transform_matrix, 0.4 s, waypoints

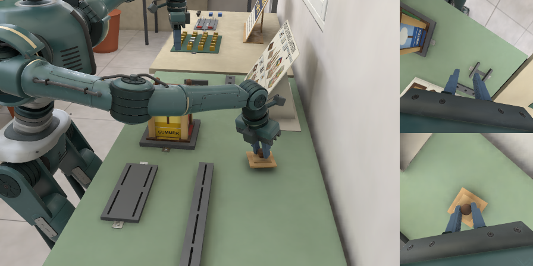R 643 -67 47, 20 27 -94, 81 -58 1, 22. L 342 336 215, 0 0 -100, -26 96 0, 32. Base. Camera 564 -963 621, -9 86 -51, 99 11 1
right matrix: 0.544 0.814 0.205 0.643 0.767 -0.581 0.272 -0.067 0.340 0.009 -0.940 0.047; gripper: 0.022
left matrix: -0.965 -0.264 -0.002 0.342 -0.264 0.965 0.000 0.336 0.002 0.001 -1.000 0.215; gripper: 0.032
base: 0.000 0.000 0.000

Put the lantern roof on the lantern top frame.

right matrix: 0.560 0.801 0.211 0.607 0.753 -0.599 0.274 -0.049 0.346 0.005 -0.938 0.143; gripper: 0.000
left matrix: -0.965 -0.264 -0.002 0.342 -0.264 0.965 0.000 0.336 0.001 0.001 -1.000 0.215
